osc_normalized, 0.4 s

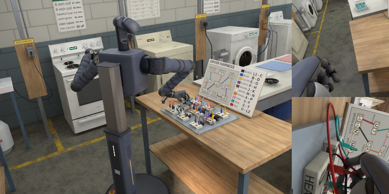R 466 -242 47, -7 -89 -46, 99 -11 6, 0, tips 16 35 106, 22 55 108, 7 45 62, -10 43 55, -22 43 50. L 320 432 273, -6 -34 -94, -99 17 0, 14, tips 17 -26 106, 17 -68 107, 6 -43 74, -10 -40 66, -21 -39 59. Base. Camera -1168 -1051 865, 74 55 -38, 57 -82 -8

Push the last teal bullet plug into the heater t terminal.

[0.000, 0.000, 0.000, 0.000, 0.000, 0.000, 1.00, 0.011, 0.055, -0.042, 0.017, -0.045, -0.042, 0.000, 0.000, 0.007, 0.000, 0.000, 0.000, 0.004, -0.006, 0.007, 0.000, 0.000, 0.000, 0.000, 0.000, 0.000, 0.70, 0.000, 0.000, 0.000, 0.000, 0.000, 0.000, 0.000, 0.000, 0.000, 0.000, 0.000, 0.000, 0.000, 0.000, 0.000, 0.000, 0.000, 0.000]
